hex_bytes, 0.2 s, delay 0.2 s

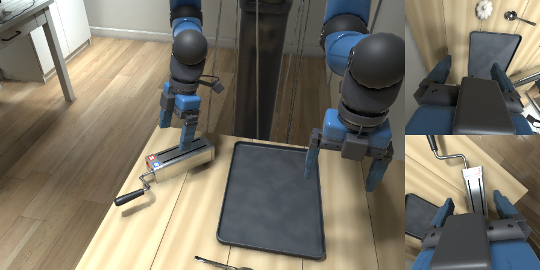R -74 529 659, -20 97 -12, -52 -1 85, 94. L 239 440 426, 0 100 0, -95 0 30, 94. Camera 648, -1 63 78, 100 1 0

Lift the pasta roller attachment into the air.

7DB80181C7F780E809000800800800800800800000
